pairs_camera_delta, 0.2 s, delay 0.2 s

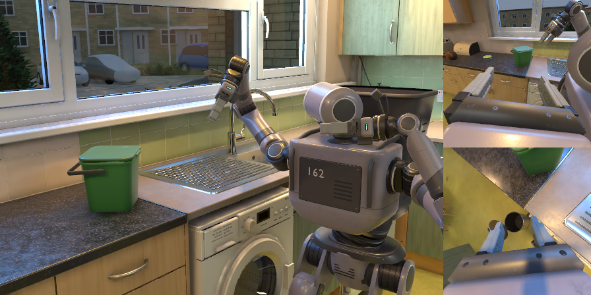R -31 -107 1692, -45 88 -13, -15 7 99, 57. L 298 -51 1340, -91 2 42, 42 0 91, 94. Camera 586, -1 -98 -21

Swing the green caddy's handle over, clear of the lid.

R: position x=-88 y=+22 z=+49 rotation rx=+6.1 ry=-2.5 rz=+10.4 grip=-20 | L: position x=+0 y=+0 z=+0
